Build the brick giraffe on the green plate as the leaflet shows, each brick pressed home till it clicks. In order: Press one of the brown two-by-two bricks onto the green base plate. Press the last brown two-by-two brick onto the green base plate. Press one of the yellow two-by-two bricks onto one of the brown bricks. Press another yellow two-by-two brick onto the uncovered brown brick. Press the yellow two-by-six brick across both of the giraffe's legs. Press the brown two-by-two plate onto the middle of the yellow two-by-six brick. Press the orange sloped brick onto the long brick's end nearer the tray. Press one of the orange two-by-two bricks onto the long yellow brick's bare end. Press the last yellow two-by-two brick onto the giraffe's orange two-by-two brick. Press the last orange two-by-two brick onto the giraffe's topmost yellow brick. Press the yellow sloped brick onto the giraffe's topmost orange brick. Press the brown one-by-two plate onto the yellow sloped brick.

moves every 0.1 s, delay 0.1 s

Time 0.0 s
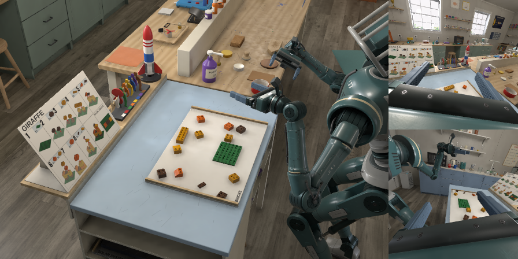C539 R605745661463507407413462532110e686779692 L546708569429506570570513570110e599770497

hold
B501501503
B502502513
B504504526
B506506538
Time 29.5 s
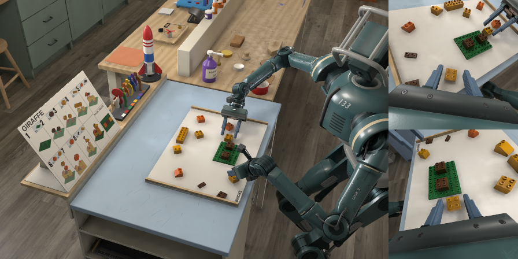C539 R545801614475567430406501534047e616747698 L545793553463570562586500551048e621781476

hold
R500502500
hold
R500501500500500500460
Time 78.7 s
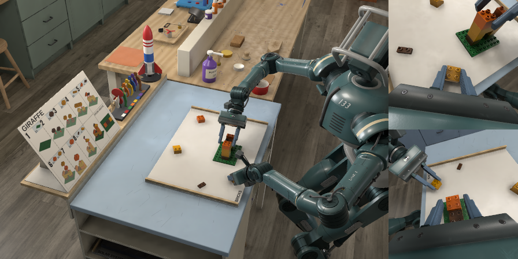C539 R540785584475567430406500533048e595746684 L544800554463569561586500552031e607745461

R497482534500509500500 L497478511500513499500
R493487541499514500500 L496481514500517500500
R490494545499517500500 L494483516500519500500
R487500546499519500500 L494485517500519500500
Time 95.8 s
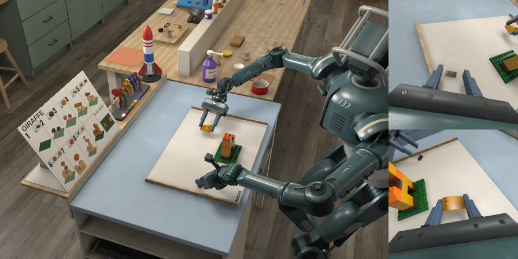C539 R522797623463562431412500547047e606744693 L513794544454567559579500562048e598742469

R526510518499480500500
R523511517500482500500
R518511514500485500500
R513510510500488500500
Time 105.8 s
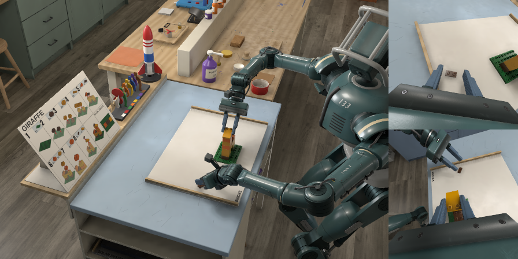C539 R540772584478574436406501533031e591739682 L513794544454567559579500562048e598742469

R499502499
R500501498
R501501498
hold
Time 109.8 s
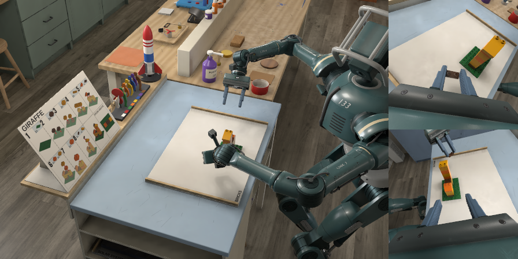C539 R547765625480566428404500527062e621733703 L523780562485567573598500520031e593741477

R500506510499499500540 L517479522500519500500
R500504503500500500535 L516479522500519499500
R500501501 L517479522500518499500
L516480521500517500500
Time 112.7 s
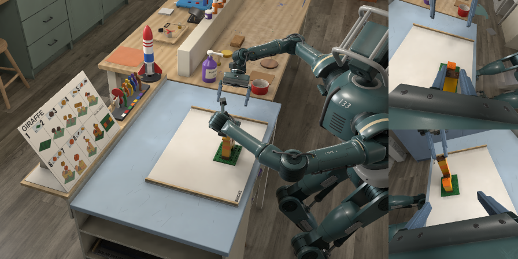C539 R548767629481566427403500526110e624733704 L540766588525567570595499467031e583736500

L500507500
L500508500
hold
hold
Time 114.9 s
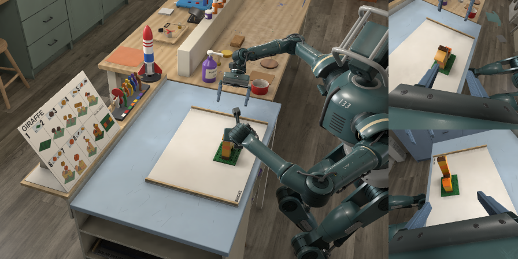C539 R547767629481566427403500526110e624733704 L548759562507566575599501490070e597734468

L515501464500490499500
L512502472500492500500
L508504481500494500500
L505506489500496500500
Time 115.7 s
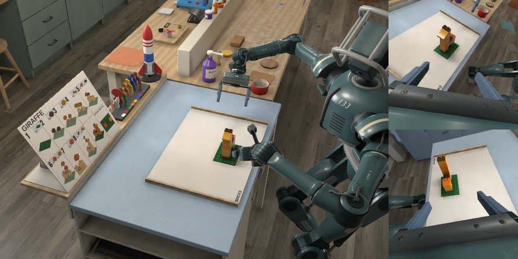C539 R547767629481566427403500526110e624733704 L556761543493566575600500509110e615734452

hold
hold
hold
hold
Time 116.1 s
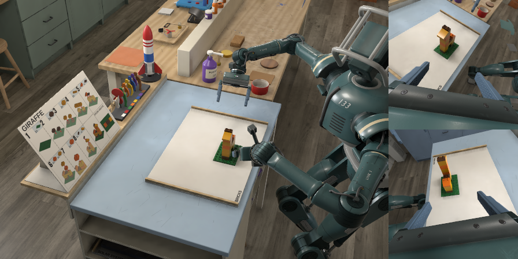C539 R547767629481566427403500526110e624733704 L556761543493566575600500509110e615734452

hold
hold
hold
hold
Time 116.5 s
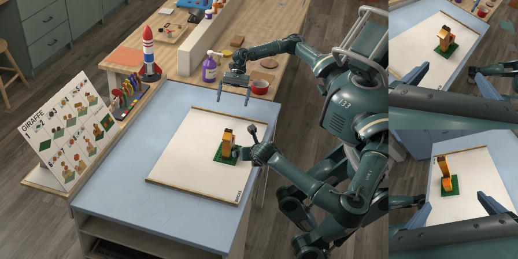C539 R547767629481566427403500526110e624733704 L556761543493566575600500509110e615734452

done
